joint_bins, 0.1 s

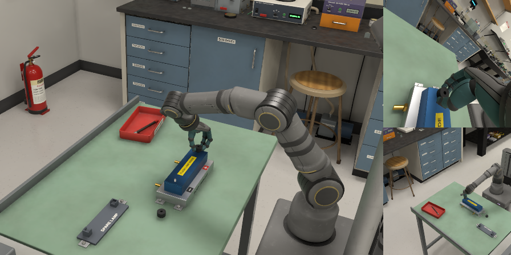R joints -27 29 -36 88 -17 85 119, 455 -96 84, 1 0 -100, -54 -84 0, 17, tips 12 22 104, 18 53 105, 3 51 104. Torso joints 467. Base. Camera 43 1015 842, 32 -80 -50, -92 -40 5

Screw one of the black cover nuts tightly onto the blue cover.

131 132 127 122 134 135 134 8 128 124 129 128 130 129 128 129 128 128 128 128 128
